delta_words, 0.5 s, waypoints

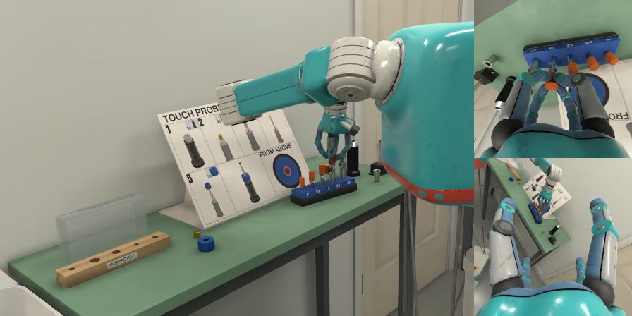R 724 184 1375, -98 17 10, 13 14 98, 126, tips 0 -73 123, 72 0 123, 0 72 123, -72 0 123. L 234 382 1407, -4 98 20, -37 17 -91, 15, tips 0 11 123, 13 0 123, 0 -18 123, -15 0 122. Base. Camera 493, -1 26 97, 100 6 0

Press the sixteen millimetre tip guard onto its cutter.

R right 0 L left 1 down 9 close 15t500483490i474496482m501529482r523496486 B500500500
